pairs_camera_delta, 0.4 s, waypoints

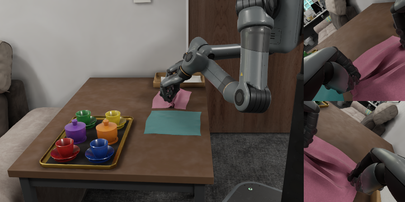R 109 -67 1598, -2 96 28, -99 -6 12, 0, tips 14 46 121, 24 49 124, 6 58 122, -14 43 56. L 80 -10 1461, 3 87 49, 97 9 -21, 0, tips 17 -46 121, 24 -54 125, 6 -50 122, -14 -43 56. Base. Camera 584, -4 -92 -38

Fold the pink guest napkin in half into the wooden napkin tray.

R: position x=-1 y=-17 z=-7 rotation rx=-0.9 ry=+0.0 rz=+0.1 thumb thumb_x=+6 thumb_y=+25 thumb_z=-12 index index_x=-1 index_y=-17 index_z=-8 middle middle_x=+0 middle_y=-10 middle_z=-5 ring ring_x=+0 ring_y=+0 ring_z=+0 | L: position x=-1 y=-16 z=-7 rotation rx=+0.8 ry=+0.0 rz=-0.2 thumb thumb_x=+3 thumb_y=-15 thumb_z=-7 index index_x=-1 index_y=+14 index_z=-5 middle middle_x=+0 middle_y=+6 middle_z=-3 ring ring_x=+0 ring_y=+0 ring_z=+1
